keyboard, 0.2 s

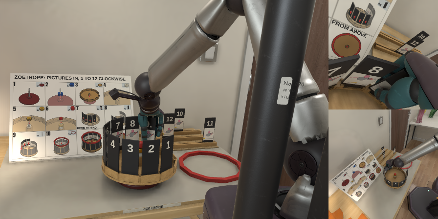R -36 352 927, 3 100 6, 5 -6 100, 1, tips 15 38 124, 21 54 126, 5 53 125, -13 50 122, -28 50 109. Base. Camera 460, 2 26 97, 100 -8 0

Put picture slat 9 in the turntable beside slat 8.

> x1
